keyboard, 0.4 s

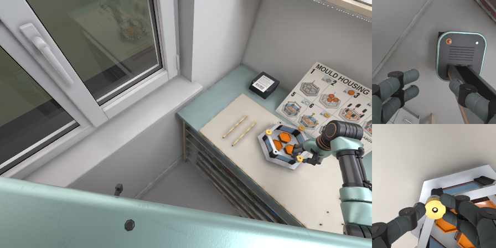R 491 724 265, 0 100 0, -83 -1 56, 18, tips 0 -18 145, 12 16 147, -12 17 146. L -226 719 48, 0 100 0, 99 0 -15, 38, tips 0 28 146, 12 -27 147, -12 -27 147. Base. Camera 826, 0 86 52, 100 0 0

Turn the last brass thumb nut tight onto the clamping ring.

R> a1 e48 x15
